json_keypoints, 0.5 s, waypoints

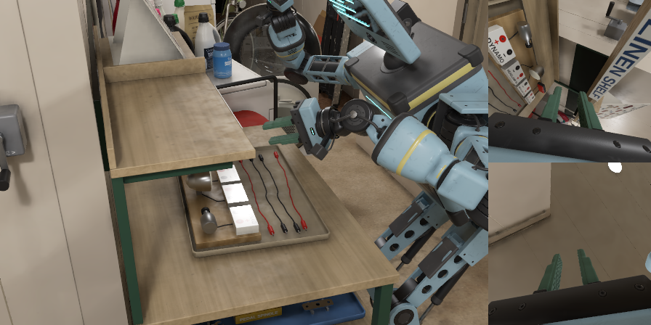R 420 -256 565, 33 48 81, -41 85 -34, 28. L 528 224 288, 76 -56 -32, 34 -7 94, 28. Base. Camera 803 1339 814, -16 -87 -46, -98 20 -2
{"right": {"points": [380.5, -313.5, 467.3, 429.7, -275.8, 572.8, 409.9, -235.2, 556.7]}, "left": {"points": [436.4, 290.7, 326.9, 536.3, 221.8, 310.8, 519.7, 225.2, 265.5]}, "base": [0.0, 0.0, 0.000]}

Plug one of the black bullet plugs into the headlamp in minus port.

{"right": {"points": [388.2, -276.1, 412.3, 487.7, -228.8, 465.5, 465.7, -189.2, 449.9]}, "left": {"points": [447.4, 328.7, 306.9, 523.0, 264.2, 235.4, 483.9, 267.7, 207.2]}, "base": [-0.2, -0.1, 0.000]}
